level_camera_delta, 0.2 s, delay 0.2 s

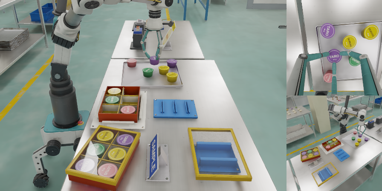R 54 527 1321, 0 100 0, -54 0 -84, 41, tips 0 -26 199, 25 14 199, -23 13 199. Base. Camera 598, 0 50 87, 100 1 0

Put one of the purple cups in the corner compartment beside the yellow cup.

R477460434500504500485t500509498i486492496m514492496 B500500500
